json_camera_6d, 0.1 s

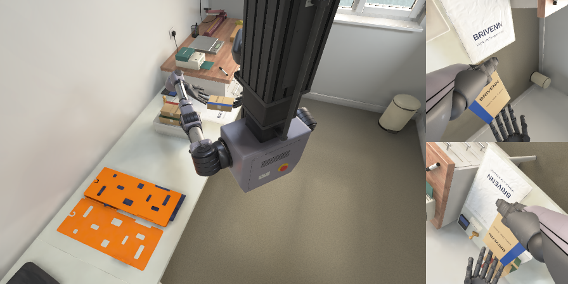R 116 -304 1427, -92 -34 21, 7 37 92, 29, tips 55 104 74, 30 143 97, 5 153 102, -20 145 97, -44 122 85. L -27 -325 1453, 99 -7 -13, -15 -38 -91, 28, tips 56 -104 75, 30 -140 101, 5 -153 102, -20 -145 97, -44 -120 88. Base. Camera 1259, -4 -64 -76
{"right": {"position": [0.116, -0.304, 1.427], "rotation": [0.394, -0.862, 0.319, 0.071, 0.374, 0.925], "gripper": 0.029, "thumb": [0.055, 0.104, 0.074], "index": [0.030, 0.143, 0.097], "middle": [0.005, 0.153, 0.102], "ring": [-0.020, 0.145, 0.097], "little": [-0.044, 0.122, 0.085]}, "left": {"position": [-0.027, -0.325, 1.453], "rotation": [-0.009, -0.923, 0.384, -0.149, -0.379, -0.913], "gripper": 0.028, "thumb": [0.056, -0.104, 0.075], "index": [0.030, -0.140, 0.101], "middle": [0.005, -0.153, 0.102], "ring": [-0.020, -0.145, 0.097], "little": [-0.044, -0.120, 0.088]}, "base": [0.000, 0.000, 0.000]}

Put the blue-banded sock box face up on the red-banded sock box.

{"right": {"position": [0.113, -0.306, 1.426], "rotation": [0.401, -0.858, 0.323, 0.042, 0.369, 0.929], "gripper": 0.027, "thumb": [0.055, 0.104, 0.074], "index": [0.030, 0.143, 0.097], "middle": [0.005, 0.148, 0.108], "ring": [-0.020, 0.140, 0.102], "little": [-0.044, 0.122, 0.085]}, "left": {"position": [-0.023, -0.326, 1.451], "rotation": [-0.013, -0.921, 0.389, -0.176, -0.381, -0.908], "gripper": 0.026, "thumb": [0.055, -0.104, 0.075], "index": [0.030, -0.142, 0.098], "middle": [0.005, -0.150, 0.106], "ring": [-0.019, -0.139, 0.103], "little": [-0.044, -0.122, 0.086]}, "base": [0.001, 0.001, 0.000]}
